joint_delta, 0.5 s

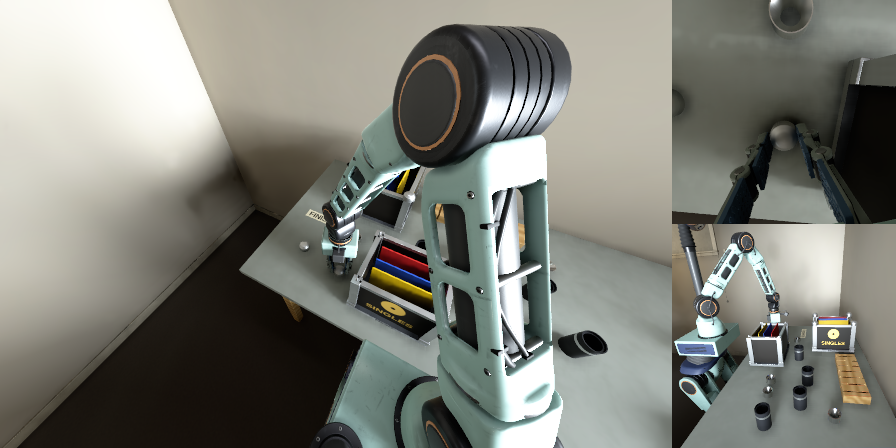R joints -43 35 9 121 -13 24 41, 291 320 34, 1 1 -100, 36 -93 0, 35. Torso joints 389. Base. Head 28 52. Camera -14 170 698, 54 29 -79, 47 -88 0

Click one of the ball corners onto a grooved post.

R523372527494553631454465 B500500500
